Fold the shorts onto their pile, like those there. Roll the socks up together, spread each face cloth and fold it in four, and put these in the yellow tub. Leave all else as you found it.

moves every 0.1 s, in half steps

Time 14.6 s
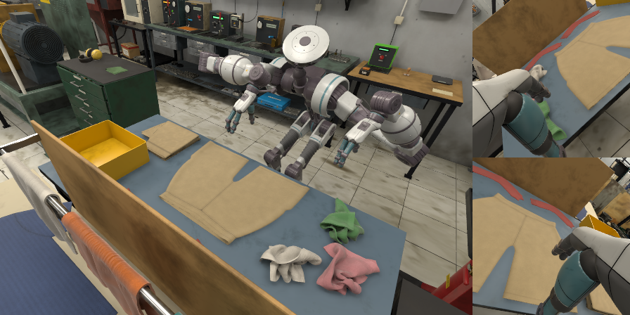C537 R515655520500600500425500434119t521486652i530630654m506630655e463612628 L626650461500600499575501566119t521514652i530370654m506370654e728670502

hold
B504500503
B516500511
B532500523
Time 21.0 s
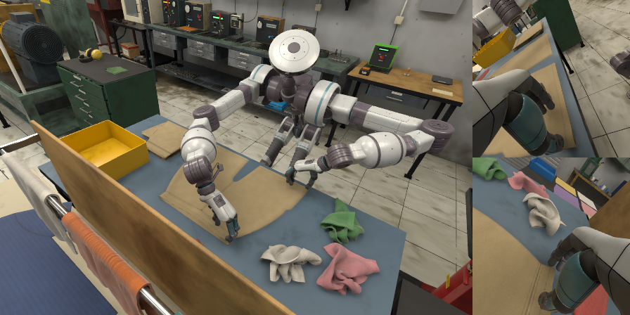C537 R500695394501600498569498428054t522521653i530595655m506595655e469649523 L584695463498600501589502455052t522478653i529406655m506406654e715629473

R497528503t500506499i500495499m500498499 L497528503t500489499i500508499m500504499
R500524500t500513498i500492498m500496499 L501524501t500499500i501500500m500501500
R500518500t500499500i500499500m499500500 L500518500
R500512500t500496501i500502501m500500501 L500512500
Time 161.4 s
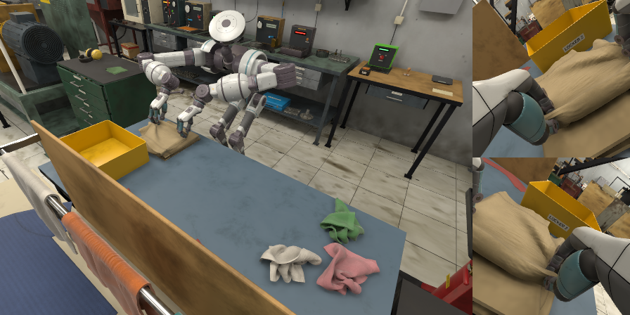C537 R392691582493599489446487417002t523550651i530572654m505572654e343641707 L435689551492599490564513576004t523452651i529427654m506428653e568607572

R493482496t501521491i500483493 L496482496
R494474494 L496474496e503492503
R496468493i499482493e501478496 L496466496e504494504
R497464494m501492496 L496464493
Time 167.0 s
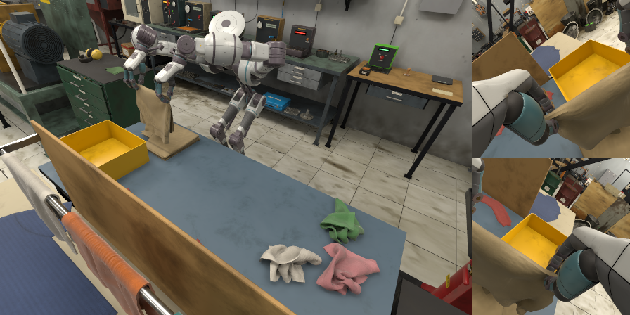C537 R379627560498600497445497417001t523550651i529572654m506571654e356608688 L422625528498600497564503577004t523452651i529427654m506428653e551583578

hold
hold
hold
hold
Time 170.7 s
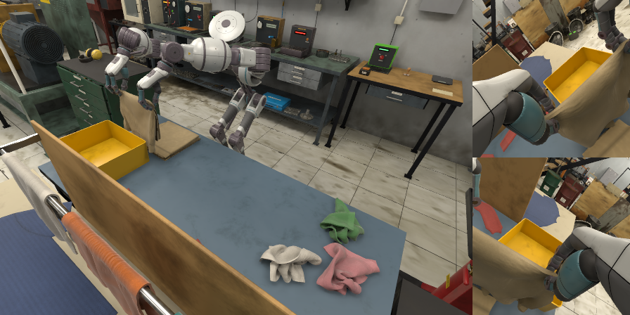C537 R364627540499600498445498417001t523551651i529573654m506571654e366609673 L408626509498600498577502564004t524452651i531427655m506428653e532590575

R489512486 L489510486m500507497e483524492
R490520487 L490520487e489534489
R493532487 L491530489i498520492
R493538490 L496538490
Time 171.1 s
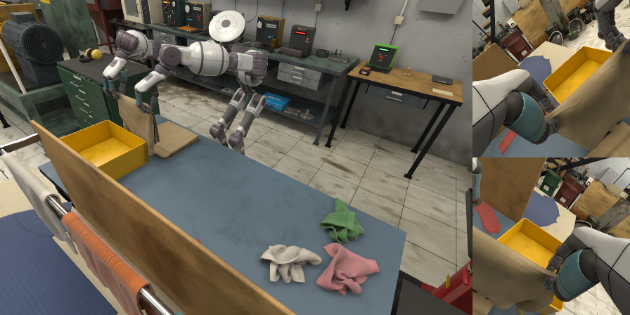C537 R362631537499600498445498417001t523551651i529573654m506571654e367611671 L406630506498600499577502564003t524451651i530427655m506428653e529595573

R496538496 L497538497
R497534500e490512510 L500534500m501507497
R500528503 L501528501
R503524503 L504524501
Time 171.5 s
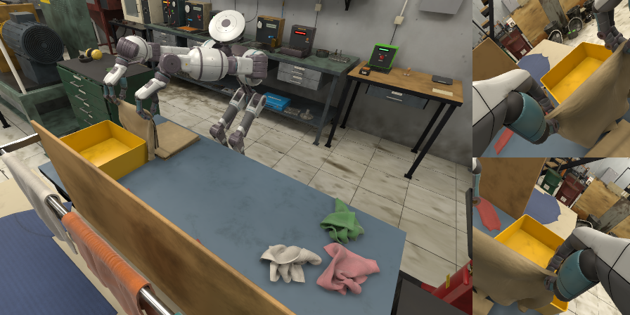C537 R361638536499600498445497417001t523551651i529573654m506571654e366613672 L405636506498600498577502564003t524451651i529427655m506429653e530597572

R503522503 L504522501
R501514501 L503514500
hold
R499500501
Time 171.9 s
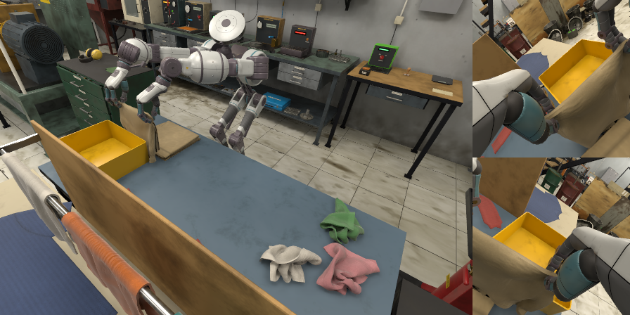C537 R362642537499600498445497416001t523551651i529573654m506571654e365615673 L406641506498600498577502564003t524451651i529427655m506429653e531599571

hold
hold
hold
hold
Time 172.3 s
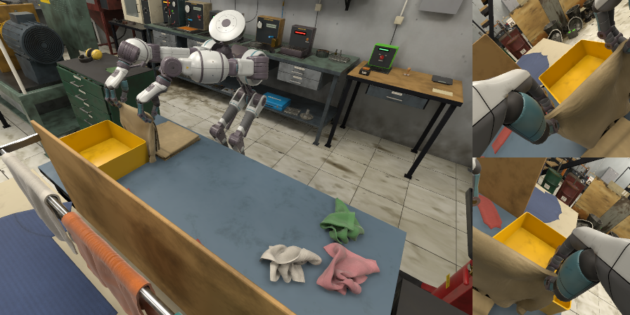C537 R362642537499600498445497417001t523551651i529573654m506571654e365615672 L406640506498600498577502564003t524451651i529427655m506429653e531598571

hold
R500498503
hold
hold
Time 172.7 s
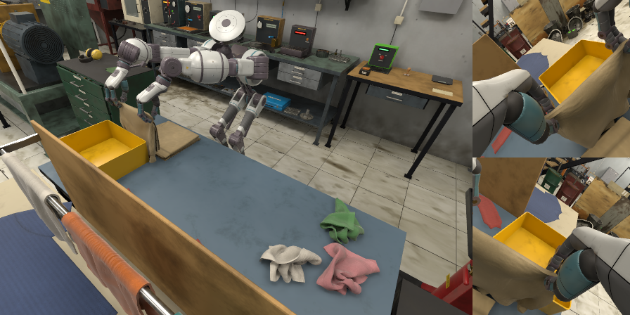C537 R362642537499600498445497417001t523551651i529573654m506571654e365615673 L406640506498600498577502564003t524451651i529427655m506429653e531598571

hold
hold
hold
hold
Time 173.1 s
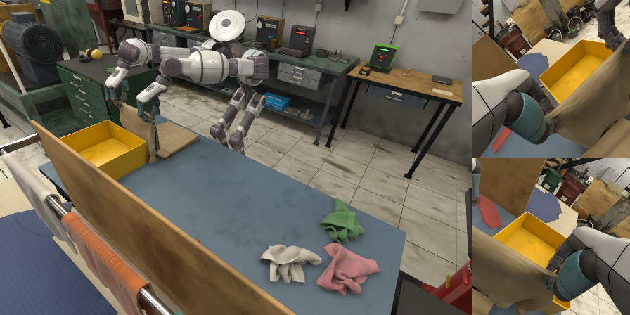C537 R362642537499600498445497417001t523551651i529573654m506571654e365615673 L406640506498600498577502564003t524451651i529427655m506429653e531598571

hold
hold
hold
R497498497 L499498499500502500500
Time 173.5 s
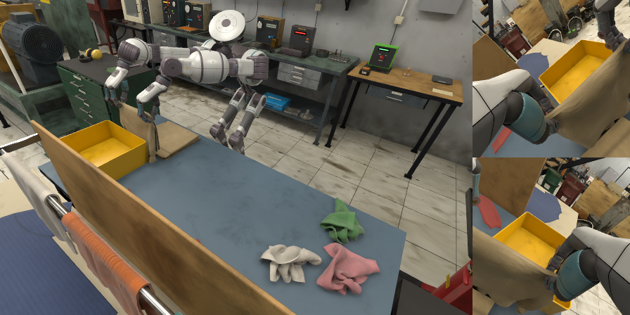C537 R362642537499600498445497417001t523551651i529573654m506571654e365615673 L406640506498600498577502564003t524451651i529427655m506429653e531598571

R496498496 L496498496500506500500
R494500492 L496500493500508500500
R491500489 L496500490500510500500
R491500489 L494500489500510500500e489518497
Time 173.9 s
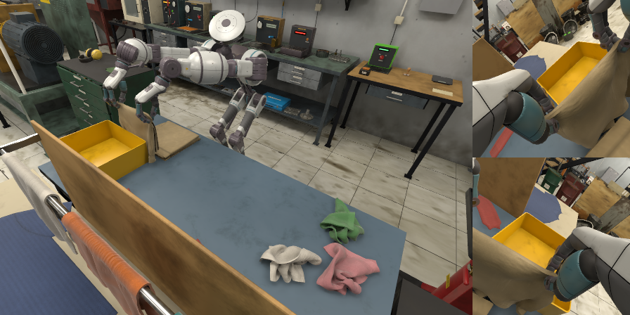C537 R360642535499600498445497417001t523551651i529573654m506571654e366616671 L405640505498600498581502559003t524451651i529427655m506429653e529600571

R493498490 L494500492500510500500e487520496
R493500493 L494500494500508500500e490522496
R494498494 L496496496e496522496
L499498499500502500500
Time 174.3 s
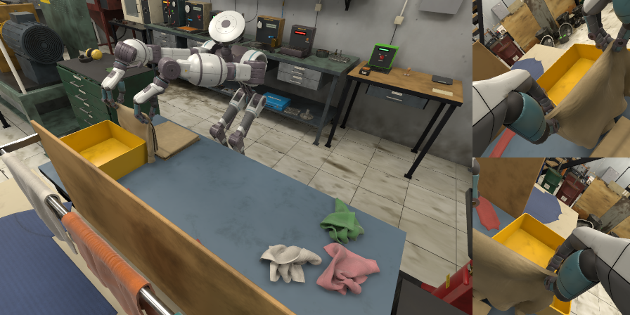C537 R359642533499600498445498416001t523551651i529573654m506571654e368616669 L404640503498600499583503556003t524451651i529427655m506429653e527604570

hold
hold
R499498501
hold
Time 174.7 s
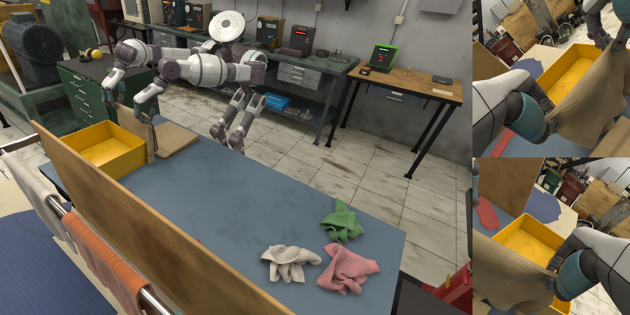C537 R359642533499600498445497417001t523551651i529573654m506571654e368616669 L404640503498600499583502555003t524451651i529427655m506429653e527605570

hold
hold
hold
hold
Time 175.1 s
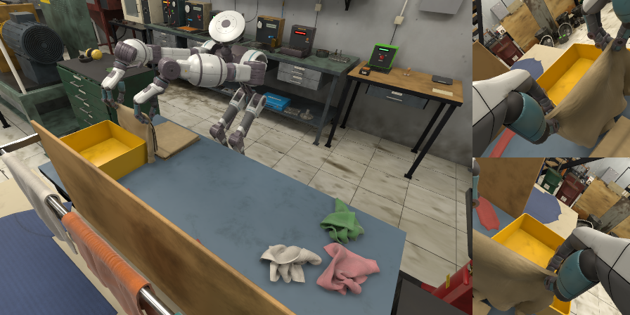C537 R359642533499600498445497417001t523551651i529573654m506571654e368616669 L404640503498600499583502555003t524451651i529427655m506429653e527605570

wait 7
R500496500 L503498500500502500500
R500492500 L503496500
R500488500 L503494500500504500500
R500484503 L501492501500504500500
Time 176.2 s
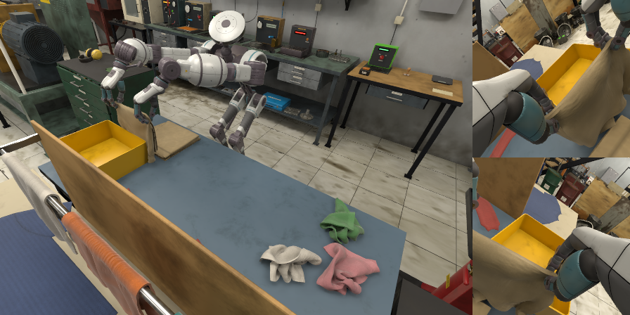C537 R359641533499600498445497417001t523551651i529573654m506571654e368615669 L404640503498600499584502554003t524451651i529427655m506429653e527605570

R500482503 L501494501500506500500
R500480500 L504494501500506500500
R500482500 L504494501500506500500
R500484500e504482499 L504494499
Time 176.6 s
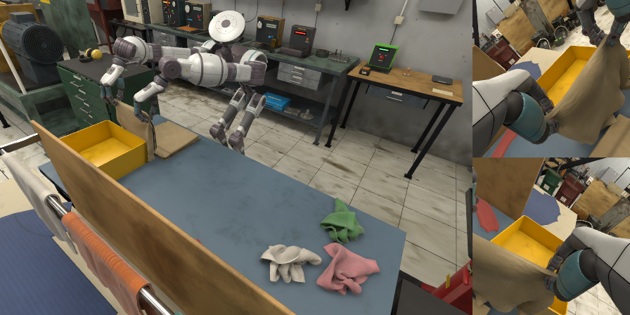C537 R359638533499600498445497417001t523551651i529573654m506571654e369614669 L404639504498600499586502551003t524451651i529427655m506429653e527605570

R500488500e503484503 L503496500500504500500
Re503492497
hold
R500498500
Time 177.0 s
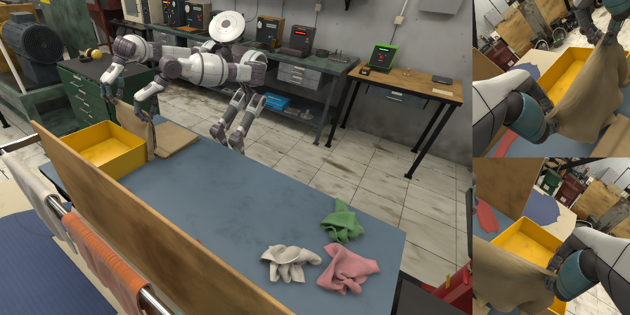C537 R359636533499600498445498417001t523551651i529572654m506571654e369612669 L405638504498600499587503549003t525451651i529427655m506429653e527605570

hold
hold
hold
hold
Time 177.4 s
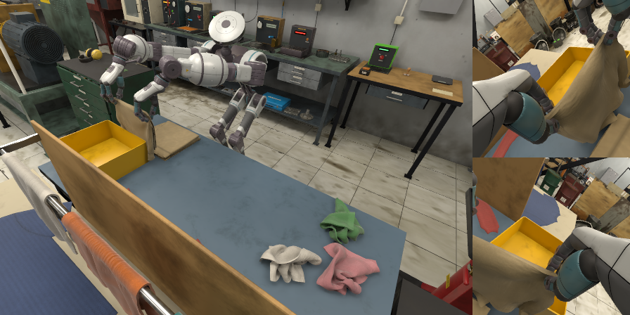C537 R359636533499600498445497417001t523551651i529573654m506571654e369612669 L405638504498600499587503549003t525451651i529427655m506429653e527605570

hold
hold
hold
hold
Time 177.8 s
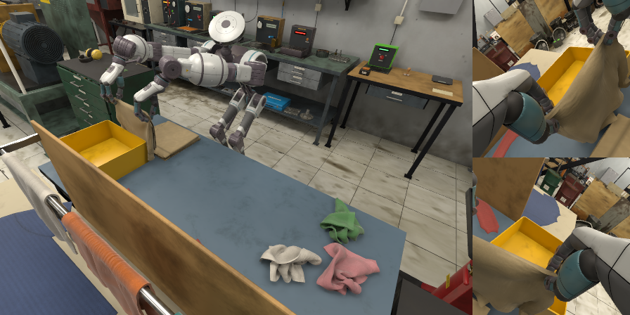C537 R359636533499600498445497417001t523551651i529573654m506571654e369612669 L404638504498600499587503549003t525451651i529427655m506429653e527605570

hold
hold
hold
R500496503 L503496500
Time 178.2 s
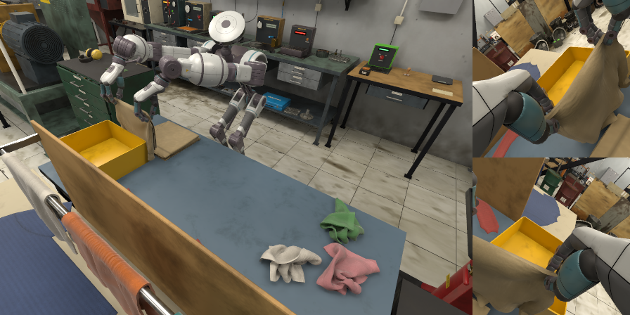C537 R359636533499600498445497417001t523551651i529573654m506571654e369612669 L404638504498600499587503549003t525451651i529427655m506429653e527605570

R500492503 L503492503
R501486504 L506486506500498500500
R503482506 L507482507
R503480506 L509478506500496500500
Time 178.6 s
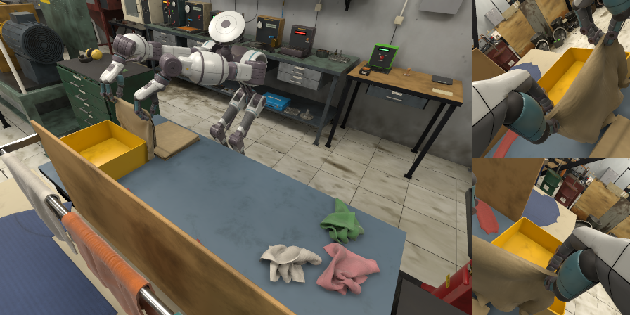C537 R360634534499600498445497417001t523551651i529572654m506571654e369611669 L405636504498600498586503550003t525451651i529427655m506429653e528604570

R503480506 L507478507500496500500
R503480506 L507478507500496500500
R503480506 L507478507500496500500
R503480506 L509478506500496500500
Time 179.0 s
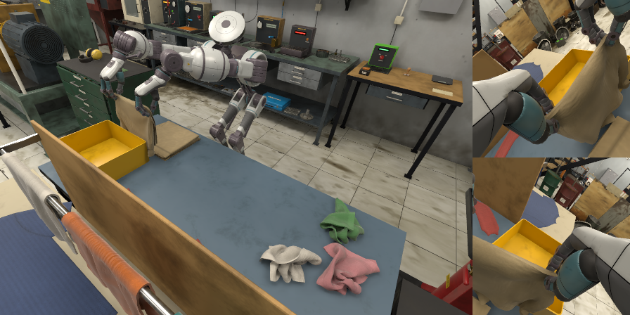C537 R360630535499600498445497417001t523551651i529572654m506571654e369609669 L406632506497600498585503553003t524451651i529427655m506429653e529601571

R504480504 L507478507500496500500
R504482504 L506480506
R503484506 L506482506500498497500
R501488504 L506486503500498497500
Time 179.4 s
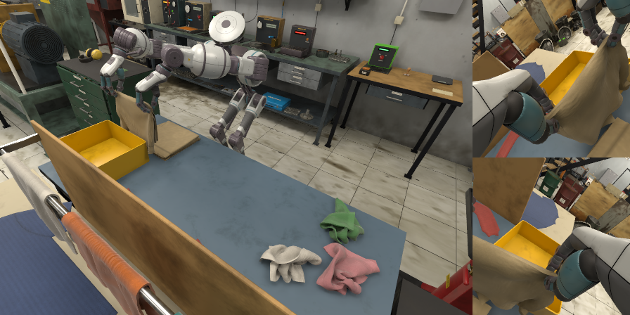C537 R361627536499600498445497417001t523551651i529572654m506571654e370608670 L407628507497600498584503554003t524451651i529427655m506429653e530599571

R500492503 L504490501500498500500
R501496501 L503494500
hold
R500498500
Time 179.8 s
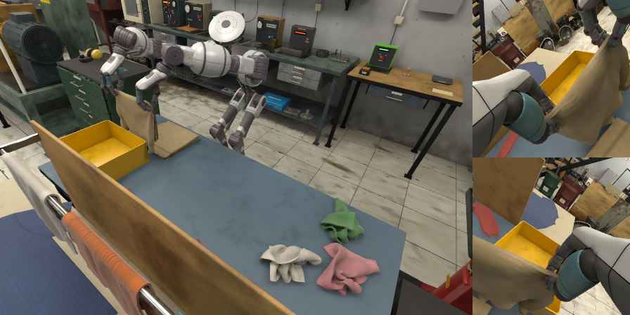C537 R361626536499600498445497417001t523551651i529572654m506571654e370608670 L407627507498600498583503555003t524451651i529427655m506429653e530598572

hold
hold
hold
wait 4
B500495500
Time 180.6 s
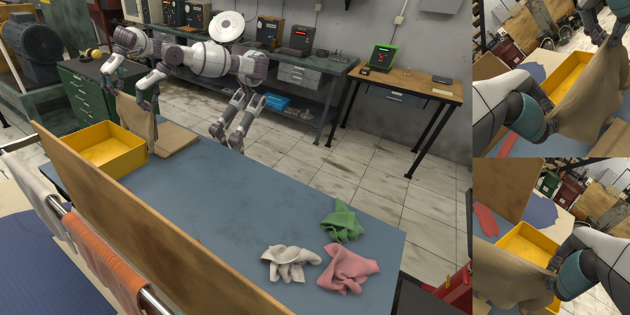C537 R361626536499600498445497417001t523551651i529572654m506571654e370607670 L407627507498600498583503555003t524451651i529427655m506429653e530598572

B500486500
B500477500
B500472500
B500471500
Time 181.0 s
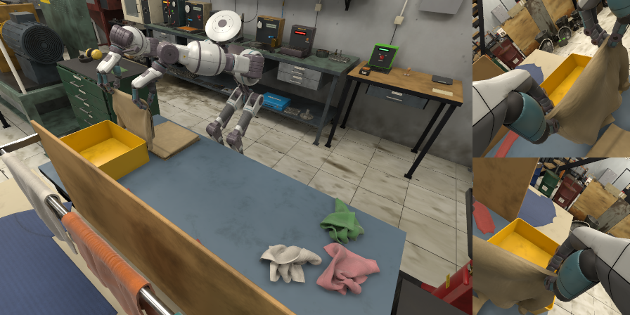C537 R354626541499600498445497417001t523551651i529572654m506571654e364607674 L400627513498600499583503555003t524451651i529427655m506429653e524598576

B500475500
B500483500
hold
hold
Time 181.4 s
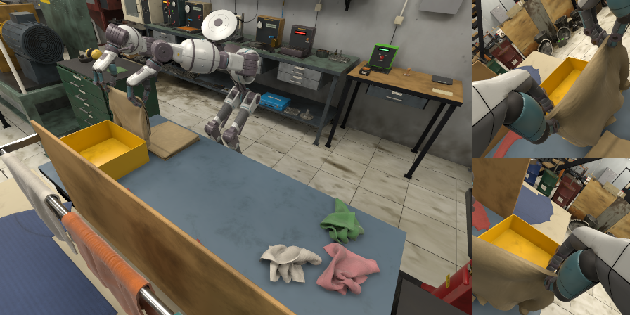C537 R349626545499600497445497417001t523551651i529572654m506571654e358608679 L395626517498600498584503555003t524451651i529427655m506429653e518598581

hold
hold
hold
hold
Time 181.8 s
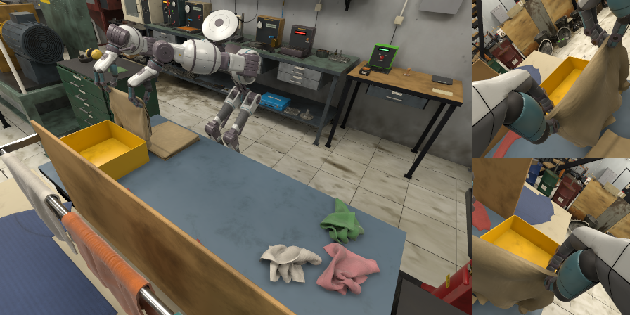C537 R350626545499600498445497417001t523551651i529572654m506571654e358607678 L396627516498600498583503555003t524451651i529427655m506429653e519598580

hold
hold
hold
hold
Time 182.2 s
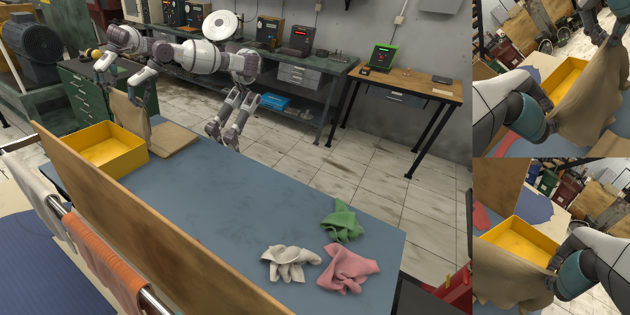C537 R349626545499600498445497417001t523551651i529572654m506571654e358607678 L396627516498600498583503555003t524451651i529427655m506429653e518598581

L500500500
R500502500 L500502500
R500508500 L500506500
R500516500 L500512500
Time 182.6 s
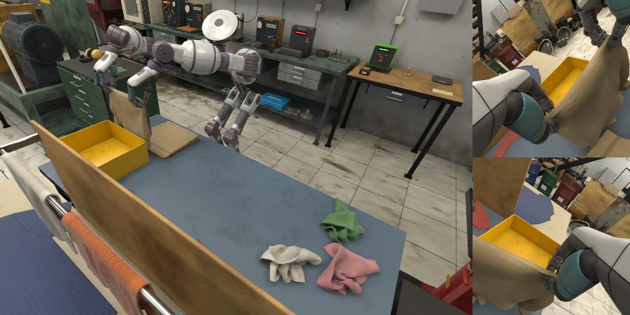C537 R349627545499600498445497417001t523551651i529572654m506571654e358608678 L395627516498600498583503555003t524451651i529427655m506429653e518599580

R499520501 L500518500
R500524500 L500522500
R500528500 L501524499
R500532500 L500524497
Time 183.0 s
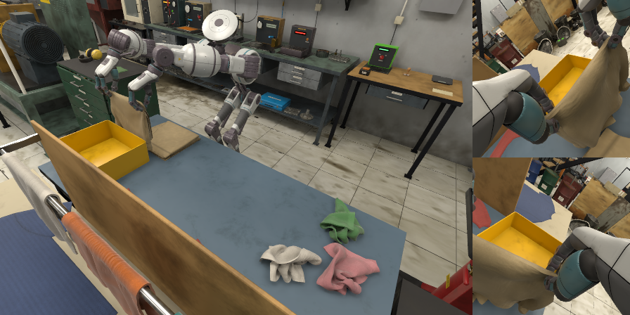C537 R350632545499600498445497417001t523551651i529572654m506571654e356611679 L395632516498600498583503555003t524451651i529427655m506429653e519600580

R499532501 L499526499
R499530501 L499526499
R499528501 L500526500
R500528500 L500522500
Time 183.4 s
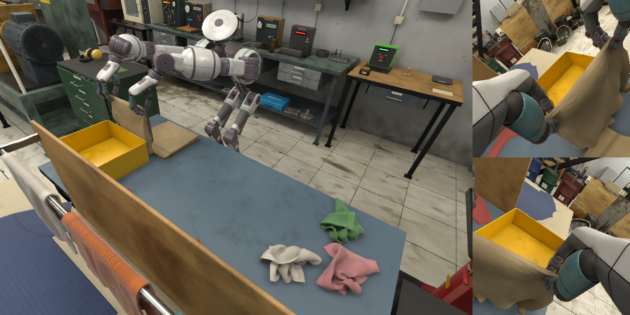C537 R349638545499600498445497417001t523551651i529572654m506571654e355615680 L395637516498600499583503555003t524451651i529427655m506429653e520602579

R501526501e493508507 L500520500
R500520500 L500516497
R500512500 L501510499
R500508500 L501506499
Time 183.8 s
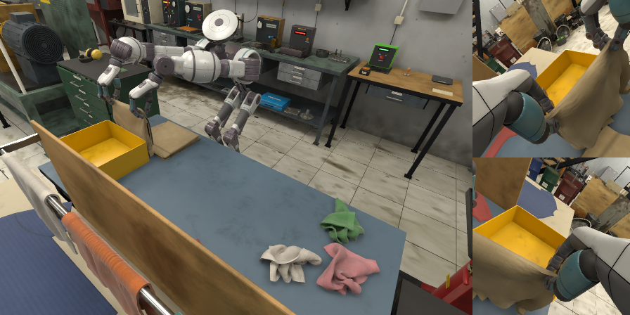C537 R350642545499600498445497417001t523551651i529572654m506571654e354616680 L395641516498600498583503555003t524451651i529427655m506429653e520603579

hold
hold
L501498501
hold
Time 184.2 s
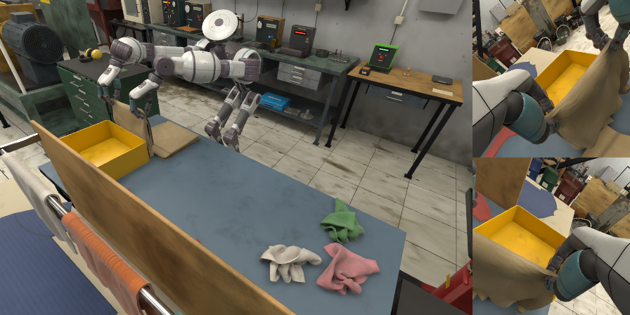C537 R349643545499600498445497417001t523551651i529572654m506571654e354616681 L395641516498600498583503555003t524451651i529427655m506429653e520604579

hold
hold
hold
hold
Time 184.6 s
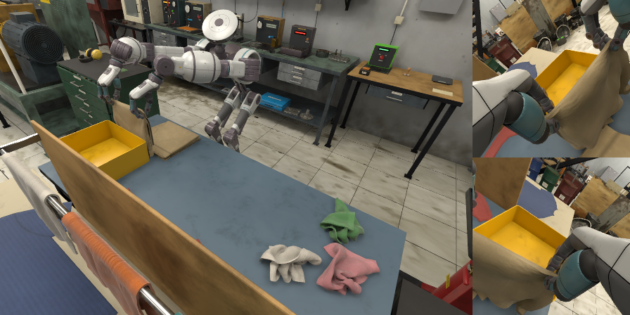C537 R349643545499600498445497417001t523551651i529572654m506571654e354616681 L395641516498600498583503555003t524451651i529427655m506429653e520604579

hold
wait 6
R499502501 L499502499
R500506500 L499504499
R499510499 L497506497
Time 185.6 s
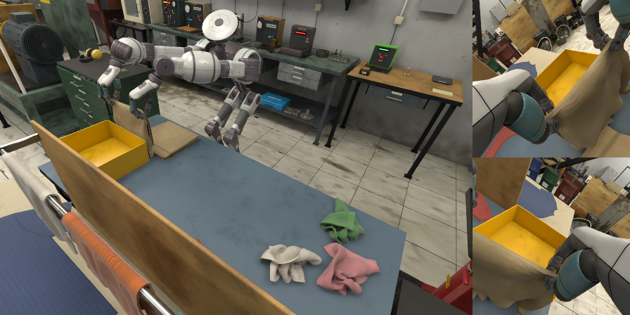C537 R349643545499600498445497417001t523551651i529572654m506571654e353617681 L395641515498600498583503555003t524451651i529427655m506429653e520604579

R499512499 L499506496
R499508499 L499504496
R501504499 L501502496
R506500497 L503498494500498500500
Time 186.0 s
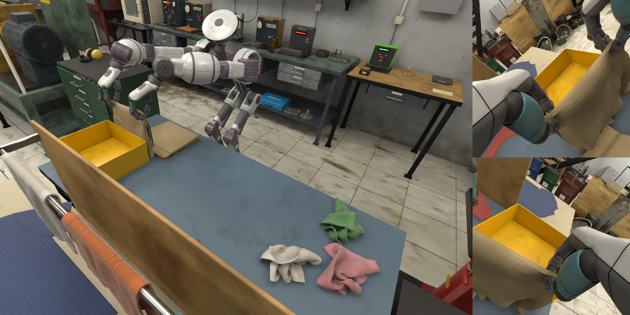C537 R349645544499600498445497417001t523551651i529572654m506571654e354618680 L394643514498600498583503555003t524451651i529427655m506429653e519604579

R508498494 L508498491
R513498490 L513498490500496500500
R517498489 L517498486500496500500
R521500487 L520498483500496500500
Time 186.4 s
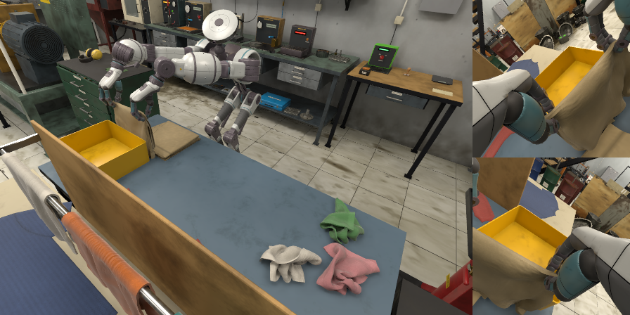C537 R352645542499600498445497417001t523551651i529572654m506571654e355618678 L397642512498600498582503557003t524451651i529427655m506429653e520604579

R521500484 L522498483500494500500e511508497
R524500481 L527500481500492500500m500507497e517510497
R528498480 L528500480500492500500e516502498
R528498480 L527498479500494500500
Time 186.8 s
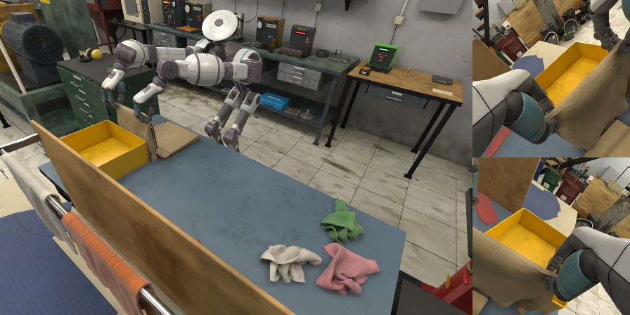C537 R357645539499600498445497417001t523551651i529572654m506571654e359617675 L401643508498600499579503561003t524451651i529427655m506429653e523605578

R524498484 L525496483500494500500
R518498487 L518498487
R511498491 L513498490500496500500
R507500496 L507500496
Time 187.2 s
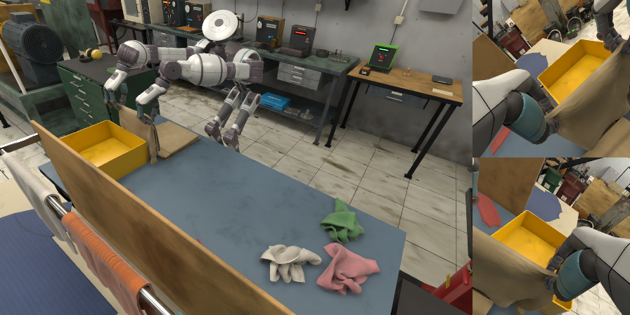C537 R361645536499600498445497417001t523551651i529572654m506571654e362617672 L405642505498600499577503564003t524451651i529427655m506429653e525605578

hold
hold
hold
hold
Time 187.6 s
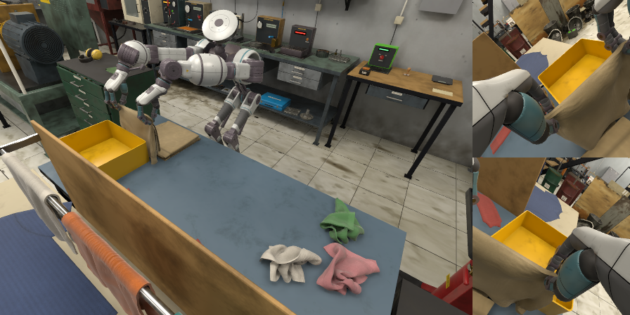C537 R361645536499600498445497417001t523551651i529572654m506571654e362617672 L405642505498600498577503564003t524451651i529427655m506429653e525605578

L500498500
hold
hold
R504498507e494490509 L504498504499498501500
R510500513499500501500e487494513 L509498511499496501500
